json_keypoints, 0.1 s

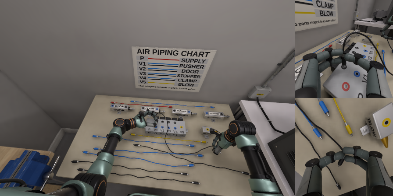R 433 -342 43, 4 8 -100, 89 -45 0, 0, tips 0 -7 130, 12 6 130, -12 8 131. L 572 -7 88, 49 -85 -20, -87 -50 0, 3, tips 0 10 129, 12 -10 130, -12 -11 131. Base. Camera 131 6 763, 66 7 -75, 10 -100 0
{"right": {"points": [428.0, -351.5, 163.0, 424.3, -337.7, 43.4, 442.1, -346.8, 43.5], "thumb": [0.0, -7.4, 129.6], "index": [11.5, 5.6, 130.2], "middle": [-11.5, 7.9, 131.1]}, "left": {"points": [513.2, 94.5, 112.7, 562.0, -13.0, 88.3, 581.9, -1.5, 88.4], "thumb": [0.0, 9.7, 128.9], "index": [11.5, -9.8, 130.4], "middle": [-11.5, -11.0, 130.7]}, "base": [0.0, 0.0, 0.000]}

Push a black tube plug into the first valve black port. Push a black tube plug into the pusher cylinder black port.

{"right": {"points": [417.1, -355.8, 132.3, 408.6, -351.0, 12.3, 426.8, -359.3, 12.3], "thumb": [0.0, -3.8, 127.3], "index": [11.5, 3.6, 128.9], "middle": [-11.5, 3.9, 129.0]}, "left": {"points": [513.3, 94.6, 112.6, 563.4, -12.1, 88.2, 580.7, -2.1, 88.3], "thumb": [0.0, -1.6, 121.7], "index": [11.5, -0.6, 125.0], "middle": [-11.5, 0.1, 125.2]}, "base": [-0.1, 0.0, 0.000]}
